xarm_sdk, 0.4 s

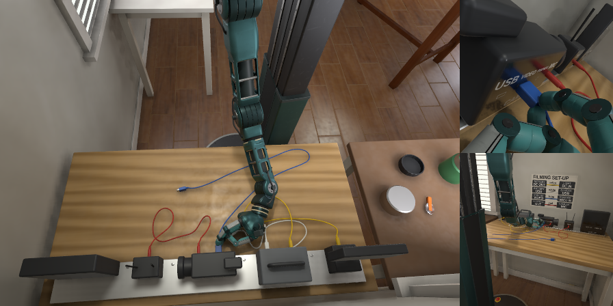R 224 515 48, 92 35 -17, 35 -94 2, 15, tips 0 29 103, 11 6 151, -5 3 147. Base. Camera 255 649 967, -12 -44 -89, -98 21 3
arm.set_servo_cartesian([224.0, 514.8, 47.7, 174.2, -80.3, 26.4])
arm.set_gripper_position(87)
arm.move_thumb(0.0, 29.2, 103.5)
arm.move_index(10.5, 6.1, 150.9)
arm.move_middle(-5.5, 3.2, 147.4)
base.move(0.0, 0.0, 0.0)

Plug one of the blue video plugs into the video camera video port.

arm.set_servo_cartesian([224.4, 518.4, 46.9, 174.8, -80.1, 26.2])
arm.set_gripper_position(153)
arm.move_thumb(0.0, 29.2, 104.9)
arm.move_index(17.8, 10.2, 150.3)
arm.move_middle(-13.7, 7.8, 147.8)
